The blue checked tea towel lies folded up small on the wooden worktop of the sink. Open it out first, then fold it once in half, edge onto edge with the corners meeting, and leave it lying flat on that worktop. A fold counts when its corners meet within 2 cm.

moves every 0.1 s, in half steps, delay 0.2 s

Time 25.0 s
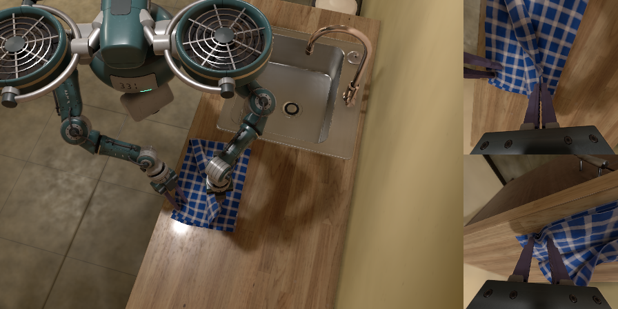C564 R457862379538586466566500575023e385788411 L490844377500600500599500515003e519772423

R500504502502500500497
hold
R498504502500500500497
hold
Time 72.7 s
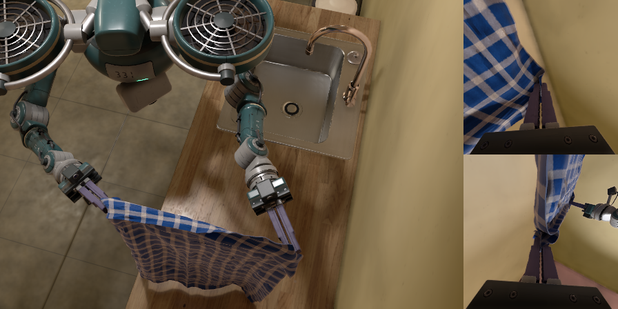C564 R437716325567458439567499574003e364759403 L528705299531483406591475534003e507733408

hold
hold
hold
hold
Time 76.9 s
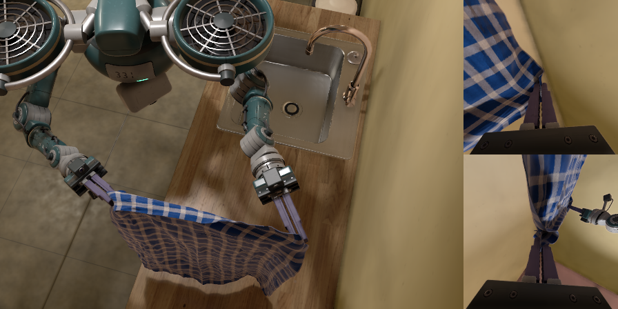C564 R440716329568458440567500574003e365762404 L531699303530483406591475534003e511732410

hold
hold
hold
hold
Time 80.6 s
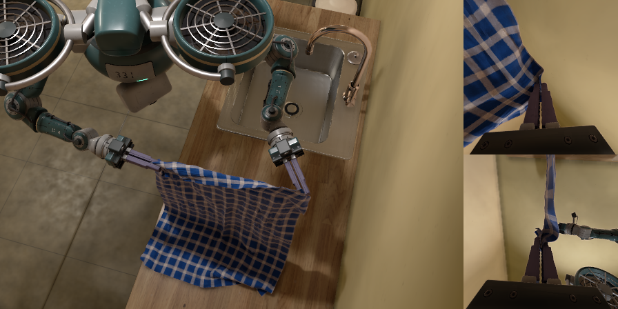C564 R454780379593499464536500593003e348776426 L546764353531501405590467529003e535758465

R517592576508490520500 L527588572520498502500
R517592576508492520500 L527588574520498502500
R519588576508496520500 L527586574520498502500
R517584574506498518500 L527584576520498500500
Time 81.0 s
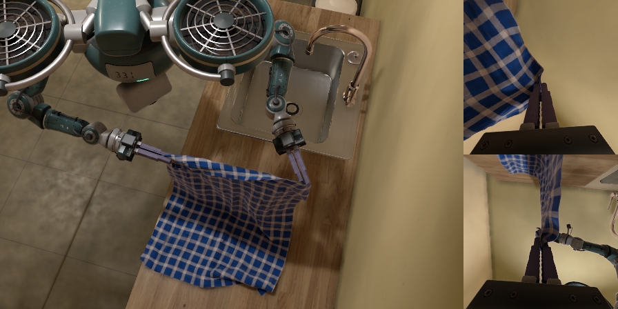C564 R458797393594513470530500595003e350780430 L550782367530515406591465523003e532761478

R517576572504498514500 L527582580522498500500
R515568570504498512500 L529580582522500500500
R517562568 L529578584522500498500
R515558568 L529576584524500496500
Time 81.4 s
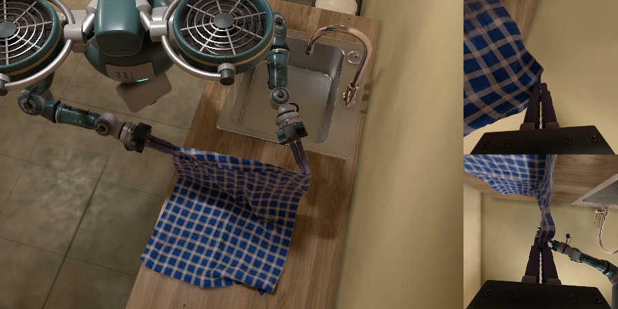C564 R462812407593523471530501595003e354786438 L554799383530529409591462518003e527762488

R515558568502500502500 L529576586526498494500
R515556568 L529576586530496490500
R517554566 L527574586532492488500
R517552564500498502500 L529574586536490484500
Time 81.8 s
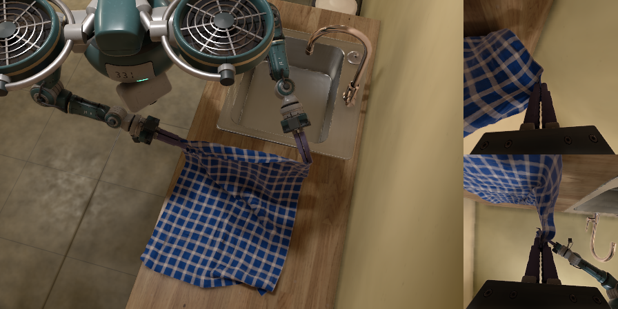C564 R465823419592525471530500595003e359791452 L559814399531543415589456510003e523761495

R515550562 L527570582536490484500
R515550562502498504500 L527570580536490482500e516476494
R515552564504500506500 L527570580536490484500
R517550564504500510500 L529568582538492484500
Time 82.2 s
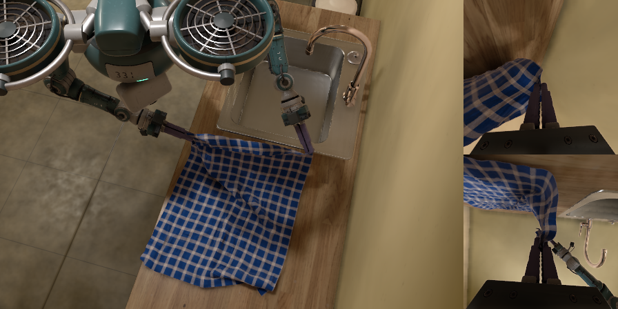C564 R468832429592526471529500596003e366793464 L563827413540556427584446504003e524757496

R517550566504500514500 L529568584538492486500
R519552572504498518500 L529566586538492486500
R519556580506500518500 L529564588536492486500
R521554582506500518500 L529558588534494484500
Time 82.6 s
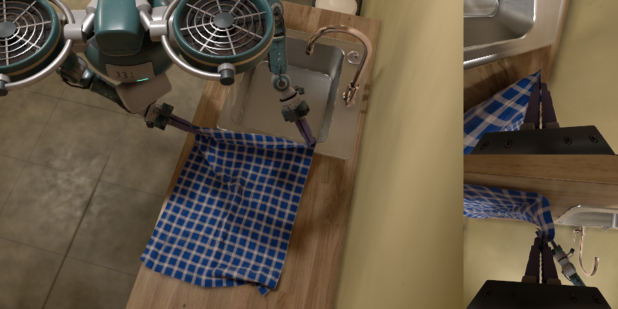C564 R472842441590533472530500595003e374792474 L568841429549568445578438493003e527756493

R521550580506500518500 L527552582530496486500
R517542568506498516500 L523542568524498488500
R513532558504498512500 L521532554518498490500
R508522540502498508500 L514520536512498492500
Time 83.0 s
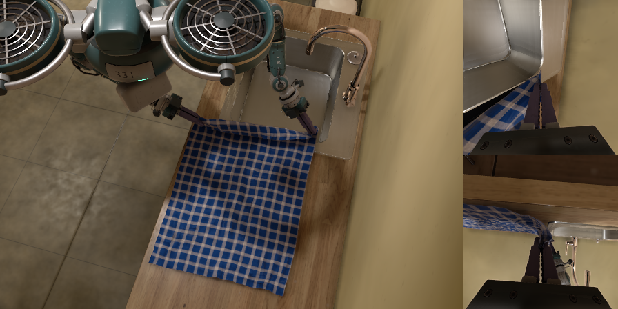C564 R476853456585545473530500595003e385788483 L573853446557573462573434481003e525760492

R504512526 L510512522e498508496
R500506512502500502500
hold
hold
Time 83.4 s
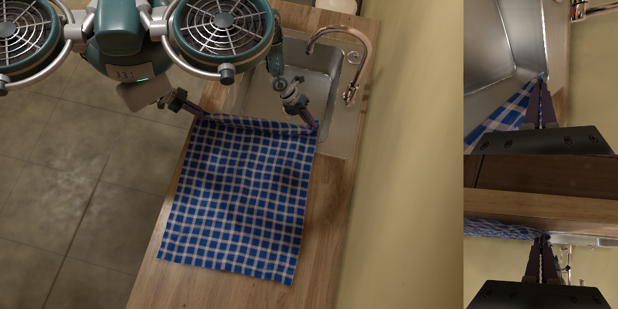C564 R478857463583549474529500596003e390787486 L575857453560573468570433476003e524763492

hold
L502498500500500498500
R500502508500494502522 L502498502
R502504520500486502500 L504498508
R504504530500480504500 L506498514
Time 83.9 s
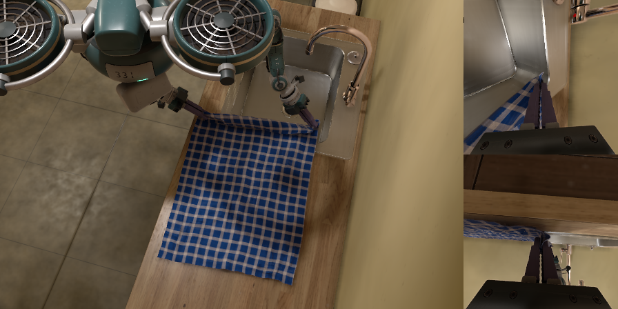C564 R478857464583550476527500596003e390787485 L575857453560573468570432476003e524762492

R504506536500476504500 L506500516
R508504536500476502500 L502500516
R506506536500476502500 L500500516
R508504536500474504500 L502500516
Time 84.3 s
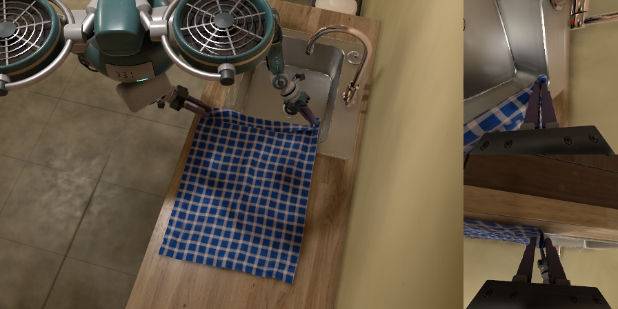C564 R479858470585552488514501599025e387790481 L576857456560573468569432476003e523763493

R506506536500474504500 L502500516
R510506538500474504500 L502500512
R510506546500472504500
R512504548500470504500
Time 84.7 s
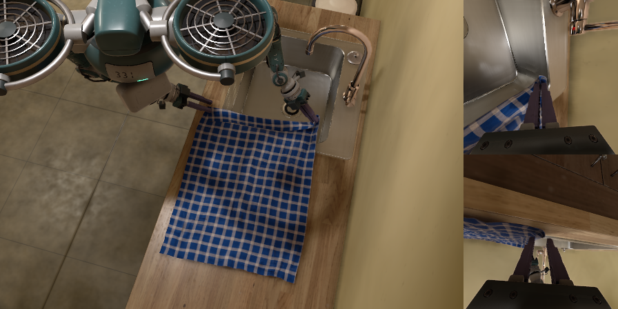C564 R481859478584554504495501600025e386793472 L576857459560573468570432476003e522763495

R513504550500468504500
R510504548502470504500
R508504542502476504500
R504504528500484502500
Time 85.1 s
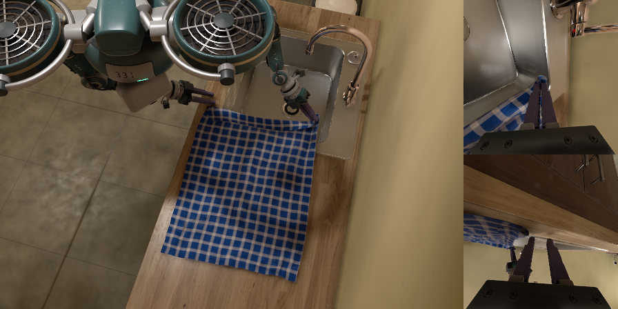C564 R483860488580556521475500597025e391794463 L576857459560573468570432477003e522763495

R502502514500490502500
hold
hold
R502498502
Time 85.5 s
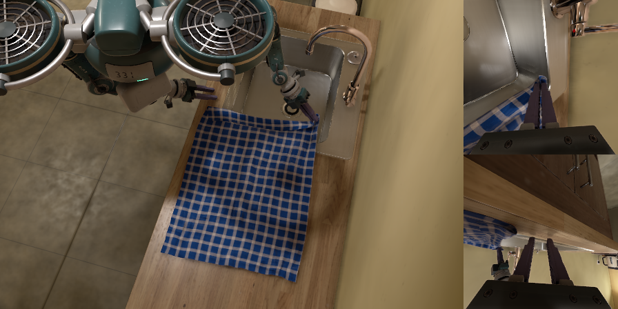C564 R483860490578558525469500595025e394794459 L576857459560573468570432477003e522763495

hold
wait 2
R500500500 L500500500500500500540
L500500500500500500540
L500500500500500500540
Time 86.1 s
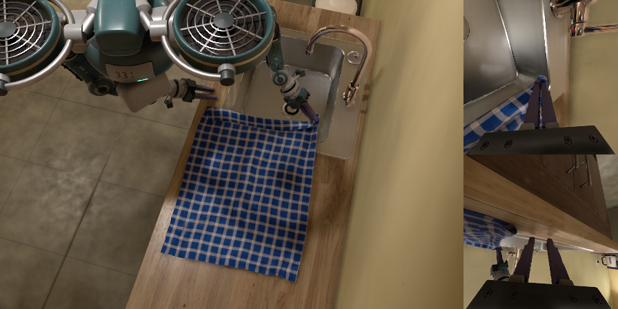C564 R483860491578557526469500595025e394794459 L576857459560573468570432477003e522763495

L500500500500500500540
L500500500500500500540
L500500500500500500537
hold
hold
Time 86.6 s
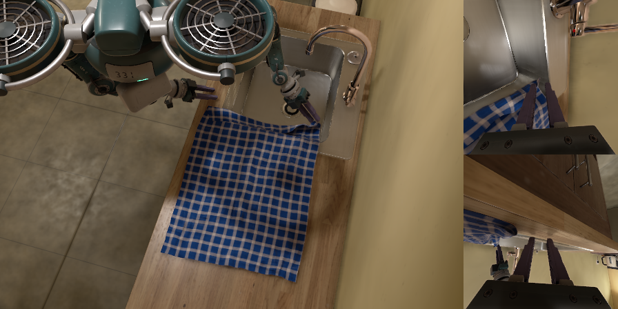C564 R483860491578557526469500595025e394794459 L576857459560573468570432477027e522763495

hold
hold
hold
hold
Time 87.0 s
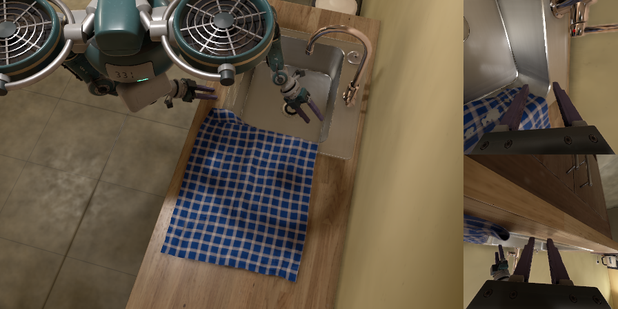C564 R483860491578557526469500595025e394794459 L576857459560573468570432477050e522763495

hold
hold
hold
R500488498500500500515 L500486498
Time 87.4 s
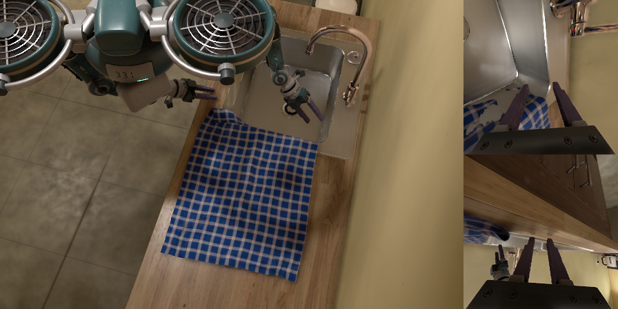C564 R483860491578557526469500595025e394794459 L576857459560573468570432477050e522763495

R500476494 L500474494
R498468492e484502470 L500468492
R496470492e486502470 L496472492500498500500e506476508
R498468494e488502472 L494474494e472500534
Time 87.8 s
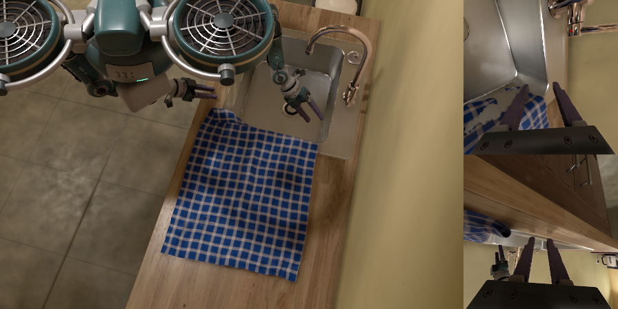C564 R483856490578558525469500595025e392794456 L576853458560573468570432477050e524758495

R498470494e490502478 L498472494e450514549
R498472496e492500480 L500470494e454512540
R500480496e494498486 L502476494e474504522
R500490498e498500492 L500488498
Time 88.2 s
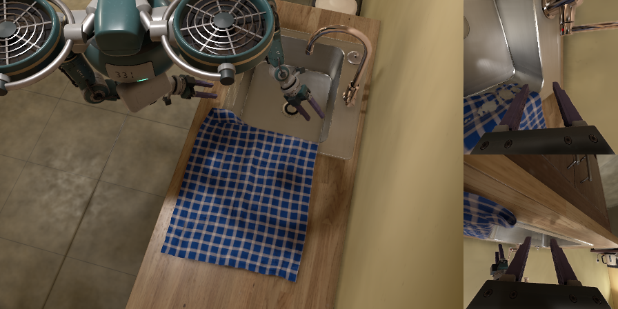C564 R483851488578558525469500595040e390794451 L575848457560573469570432478050e518759502

Re498500498
hold
hold
hold
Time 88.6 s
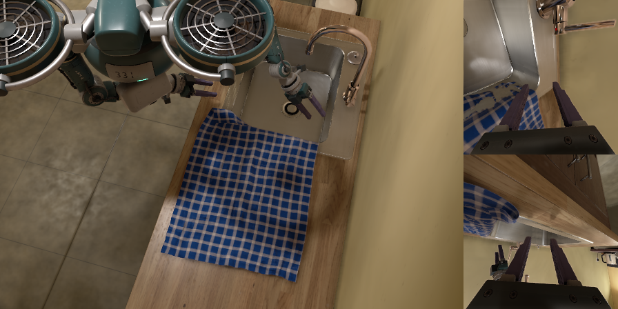C564 R483849488578558526469500595040e389794450 L575845456561573468570432477050e517759503

Re492502514
Re486504530
Re482504538
Re484502540
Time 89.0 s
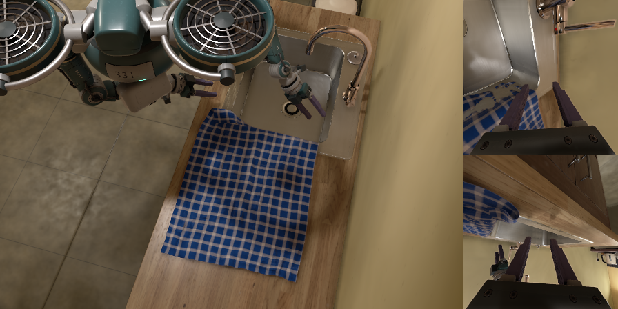C564 R483849488578558526469500595040e388795453 L575845456561573468570432477050e516759503

Re486500540
Re488498542
Re490496544
Re492496544
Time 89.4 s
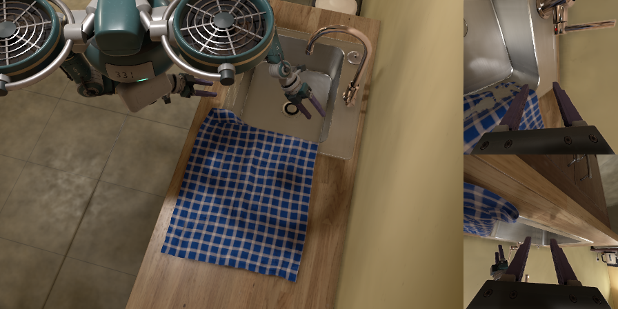C564 R483849488578557526469499595040e385795461 L575845456561573468570432477050e516759503

Re496494546
Re498490546
Re502486548
Re507484550
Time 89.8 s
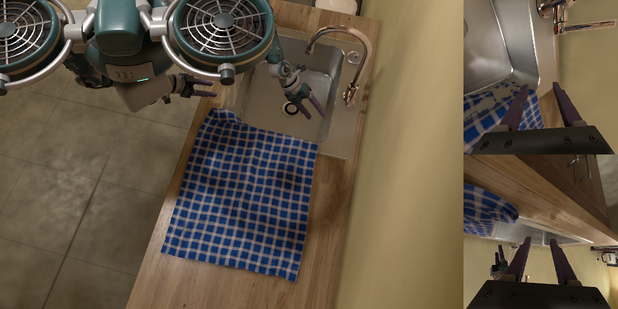C564 R483849488578557526469499595040e385794469 L575845456561573468570432477050e517759503

Re509482552
Re515478554
R500500498498500500497e519476552 L500500500500502500520
R494506490498506498500e508482534 L496498490504506498500
